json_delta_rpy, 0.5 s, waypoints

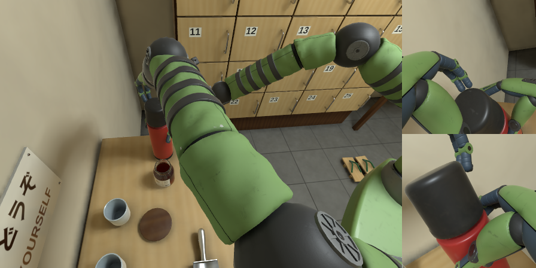R 801 177 149, 0 85 -53, 98 10 15, 71, tips 15 -2 148, 24 83 144, 6 86 144. L 804 170 257, 0 0 -100, -98 21 0, 97, tips 15 15 143, 23 -96 144, 6 -97 144. Camera 434 467 720, 35 -51 -78, -79 -61 5

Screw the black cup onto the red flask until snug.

{"right": {"position": {"x": 0.3, "y": -0.2, "z": -0.2}, "rotation": {"roll": 0.1, "pitch": 0.1, "yaw": 0.0}, "grip": 0.48, "thumb": {"thumb_x": 1.1, "thumb_y": 29.2, "thumb_z": 2.1}, "index": {"index_x": -3.0, "index_y": -27.3, "index_z": -6.2}, "middle": {"middle_x": -0.1, "middle_y": -16.9, "middle_z": -3.4}}, "left": {"position": {"x": 2.6, "y": -3.8, "z": 0.2}, "rotation": {"roll": -0.1, "pitch": -0.1, "yaw": 56.8}, "thumb": {"thumb_x": 0.1, "thumb_y": 0.3, "thumb_z": -0.1}, "index": {"index_x": 0.0, "index_y": -0.5, "index_z": -0.2}, "middle": {"middle_x": -0.5, "middle_y": -0.9, "middle_z": -0.1}}}
